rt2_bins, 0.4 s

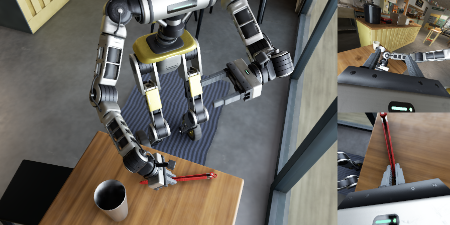R 537 -234 778, 17 52 -83, 95 -31 1, 10. L 497 -101 1150, -8 -98 -18, -100 8 0, 69. Camera 896 -404 1709, -55 24 -80, 41 91 0

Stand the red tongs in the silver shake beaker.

0 126 128 146 132 128 128 243 128 128 128 128 128 128 95
